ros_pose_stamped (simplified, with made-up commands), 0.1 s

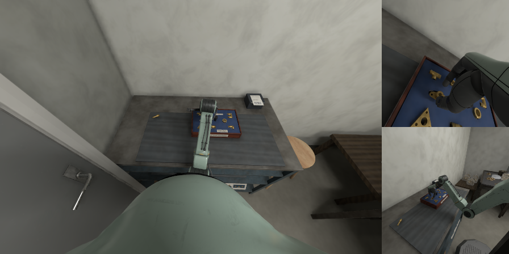R 683 -105 898, 5 0 -100, 98 -21 5, 16, tips 20 32 149, 21 80 150, 8 54 86, -13 48 79. Base. Camera 104 -2 1544, 60 -2 -80, -3 -100 0
pose: {position: {x: 0.6827, y: -0.1050, z: 0.8979}, orientation: {x: 0.779, y: 0.626, z: 0.017, w: 0.017}}
gripper: {position: 0.0162}
thumb: {thumb_x: 0.0197, thumb_y: 0.0316, thumb_z: 0.1490}
index: {index_x: 0.0207, index_y: 0.0801, index_z: 0.1500}
middle: {middle_x: 0.0076, middle_y: 0.0539, middle_z: 0.0863}
ring: {ring_x: -0.0132, ring_y: 0.0483, ring_z: 0.0791}
base: {forward: 0.0000, left: 0.0000, turn_left: 0.000}

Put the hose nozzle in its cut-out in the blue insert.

pose: {position: {x: 0.6818, y: -0.1045, z: 0.9256}, orientation: {x: 0.774, y: 0.633, z: 0.016, w: 0.015}}
gripper: {position: 0.0158}
thumb: {thumb_x: 0.0196, thumb_y: 0.0317, thumb_z: 0.1490}
index: {index_x: 0.0205, index_y: 0.0799, index_z: 0.1499}
middle: {middle_x: 0.0077, middle_y: 0.0538, middle_z: 0.0876}
ring: {ring_x: -0.0132, ring_y: 0.0483, ring_z: 0.0793}
base: {forward: 0.0000, left: 0.0000, turn_left: 0.001}
